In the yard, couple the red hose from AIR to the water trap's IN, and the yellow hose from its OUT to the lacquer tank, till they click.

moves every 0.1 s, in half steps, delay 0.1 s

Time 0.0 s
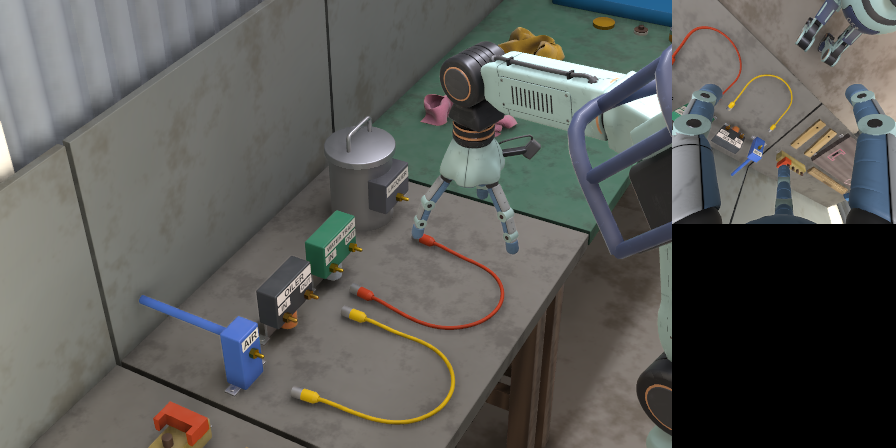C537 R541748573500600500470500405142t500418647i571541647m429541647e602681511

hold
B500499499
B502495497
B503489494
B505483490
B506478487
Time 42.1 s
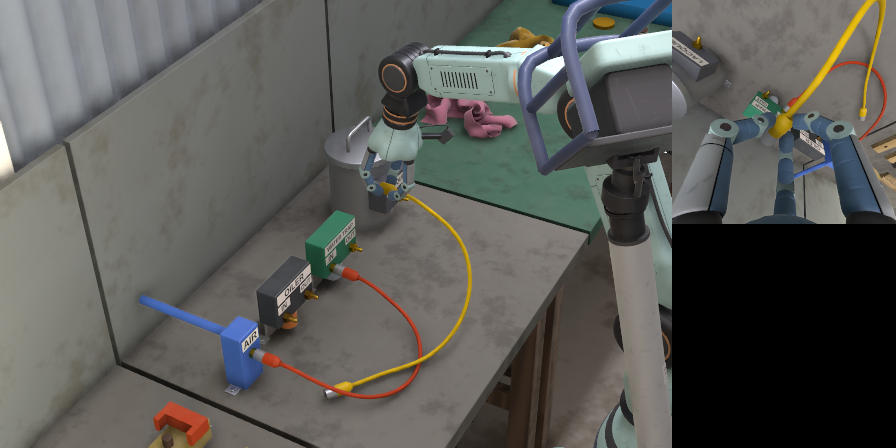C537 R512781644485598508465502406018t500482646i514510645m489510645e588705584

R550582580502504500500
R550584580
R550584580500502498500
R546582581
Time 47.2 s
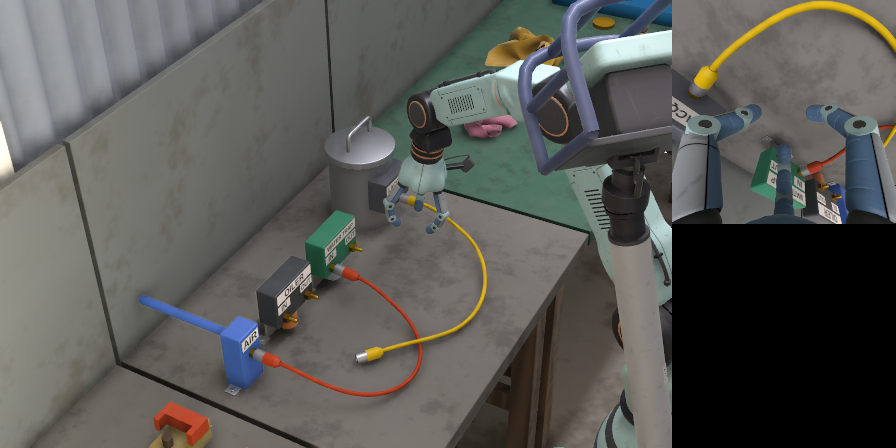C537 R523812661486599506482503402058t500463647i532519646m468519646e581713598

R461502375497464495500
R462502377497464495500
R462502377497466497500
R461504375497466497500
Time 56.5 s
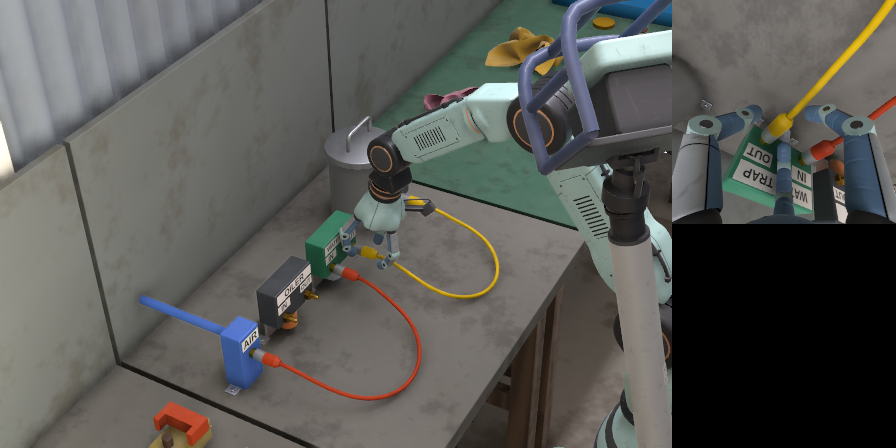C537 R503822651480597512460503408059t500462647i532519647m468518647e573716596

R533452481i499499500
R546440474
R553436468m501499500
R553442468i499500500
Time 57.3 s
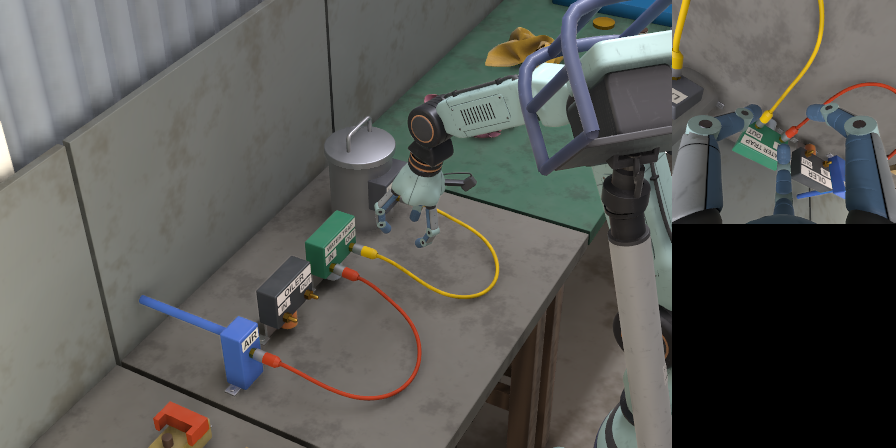C537 R521800641480597512460503408059t500463647i532519646m468518646e593703581

R507492496
hold
hold
hold
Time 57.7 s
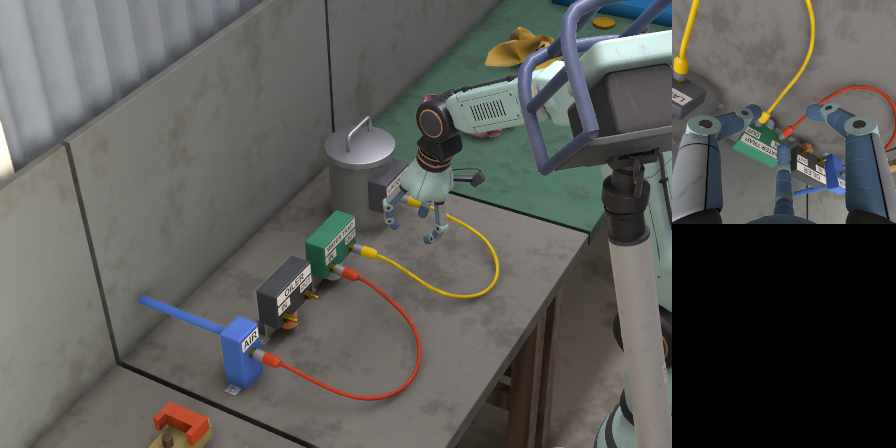C537 R523798639480597512460503408058t500463647i532519646m468518646e595702578

hold
hold
hold
hold
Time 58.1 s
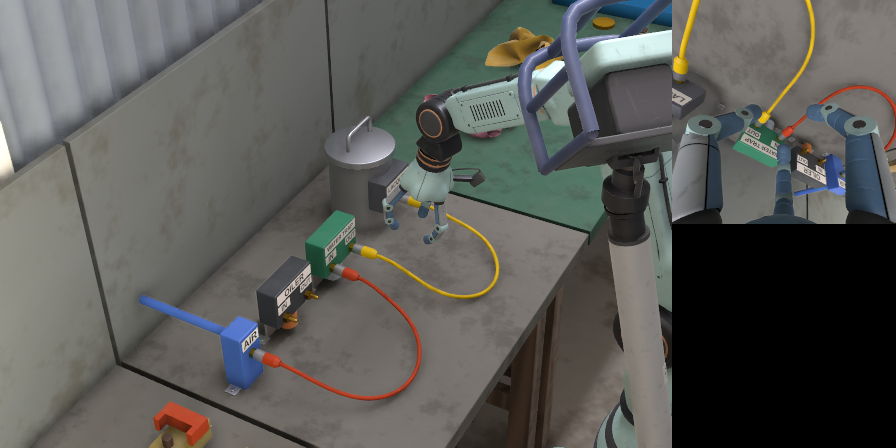C537 R523798639480597512460503408058t500463647i532519646m468518646e595702579

hold
hold
hold
hold
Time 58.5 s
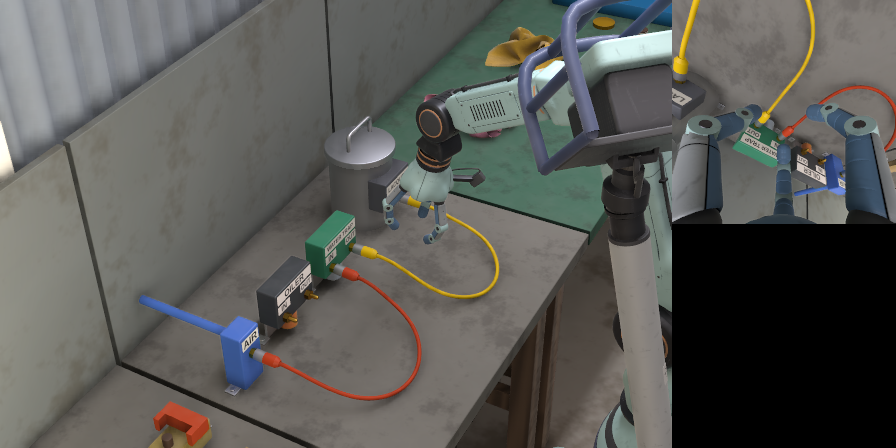C537 R523798639480597512460503408058t500463647i532519646m468518646e595702579

done
